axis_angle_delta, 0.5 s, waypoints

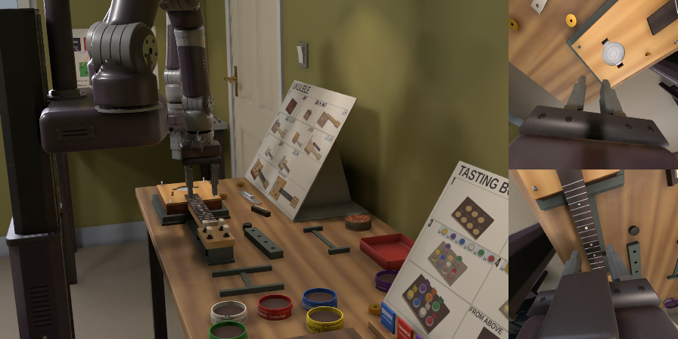R 245 78 111, 0 1 -100, 100 -7 0, 50. L 242 380 144, -1 1 -100, -75 -66 0, 28. Base. Camera -31 -1464 549, 25 94 -24, 96 -26 -3

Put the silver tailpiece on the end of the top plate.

right position: 3.2 -15.0 3.3; rotation: -0.02 0.00 -1.00 18.8
left position: 16.2 -3.9 -4.4; rotation: -0.02 -0.02 -1.00 28.0
base: 0.0 0.0 0.0
